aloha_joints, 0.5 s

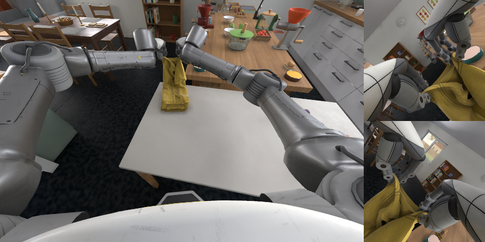R joints 70 30 -55 75 31 -54 41, 884 -68 1052, 37 0 -93, 87 35 35, 0, tips 18 46 133, 26 60 136, 7 60 136, -11 54 131. L joints 87 37 -89 76 38 -40 68, 882 48 1052, 38 0 -93, -87 34 -36, 0, tips 18 -47 132, 24 -61 135, 6 -59 135, -11 -57 131. Torso joints 720. Base. Camera 133 -7 1410, 60 -5 -80, -9 -100 0
[1.517, 0.648, -1.560, 1.325, 0.661, -0.703, 1.182, 0.00, 0.018, -0.047, 0.132, 0.024, -0.061, 0.135, 0.006, -0.059, 0.135, -0.011, -0.057, 0.131, 1.217, 0.530, -0.961, 1.304, 0.548, -0.946, 0.708, 0.00, 0.018, 0.046, 0.133, 0.026, 0.060, 0.136, 0.007, 0.060, 0.136, -0.011, 0.054, 0.131, 0.720, 0.000, 0.000, 0.000]

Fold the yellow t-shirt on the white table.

[1.419, 0.702, -1.522, 1.501, 0.462, -0.799, 1.310, 0.00, 0.019, -0.060, 0.126, 0.023, -0.050, 0.131, 0.006, -0.056, 0.132, -0.011, -0.057, 0.131, 1.090, 0.568, -0.949, 1.493, 0.395, -0.989, 0.808, 0.00, 0.019, 0.063, 0.126, 0.023, 0.048, 0.131, 0.006, 0.054, 0.133, -0.011, 0.054, 0.131, 0.720, 0.000, 0.000, 0.000]
